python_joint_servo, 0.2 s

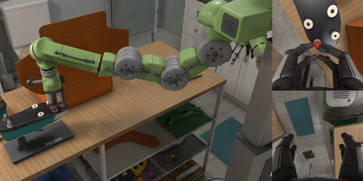R joints 24 -30 86 60 114 155 0, 416 -343 113, 0 0 -100, 0 100 0, 126, tips 18 -74 147, 18 74 147, -18 74 147, -18 -74 147. L joints 60 47 43 16 126 141 -133, 371 698 193, -2 -7 -100, 95 -31 0, 19, tips 18 16 146, 18 -19 146, -18 -9 143, -18 8 143. Torso joints 741. Base. Camera -639 887 982, 71 -38 -59, -47 -88 1
right.servo_j([0.414, -0.528, 1.494, 1.051, 1.981, 2.714, -0.003])
right.gripper.move(0.126)
right.move_thumb(0.018, -0.074, 0.147)
right.move_index(0.018, 0.074, 0.147)
right.move_middle(-0.018, 0.074, 0.147)
right.move_ring(-0.018, -0.074, 0.147)
left.servo_j([1.052, 0.819, 0.752, 0.271, 2.198, 2.466, -2.323])
left.gripper.move(0.019)
left.move_thumb(0.018, 0.016, 0.146)
left.move_index(0.018, -0.019, 0.146)
left.move_middle(-0.018, -0.009, 0.143)
left.move_ring(-0.018, 0.008, 0.143)
torso.move(0.741)
base.move(0.000, 0.000, 0.000)

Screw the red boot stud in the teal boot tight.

right.servo_j([0.412, -0.528, 1.495, 1.051, 1.981, 2.714, -0.003])
left.servo_j([1.054, 0.824, 0.661, 0.406, 2.176, 2.540, -1.872])
left.gripper.move(0.023)
left.move_thumb(0.018, 0.018, 0.146)
left.move_index(0.018, -0.020, 0.146)
left.move_middle(-0.018, -0.016, 0.145)
left.move_ring(-0.018, 0.016, 0.145)
